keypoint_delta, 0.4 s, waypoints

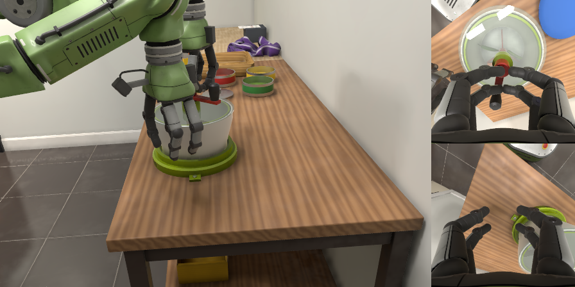R -90 292 602, 0 100 0, -57 0 82, 46, tips 18 -31 146, 18 31 147, -18 31 147, -18 -32 147. L -53 249 767, 0 100 0, 45 0 89, 4, tips 18 15 130, 18 -5 129, -18 -7 131, -18 6 131. Base. Camera 410, -2 44 90, 100 5 0

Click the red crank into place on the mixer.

R500500501498500503503500495t500499500i500501500m500500500r500500500 L499515501498500494502500502t500496499i500502499m500504496r500495496 B500500500
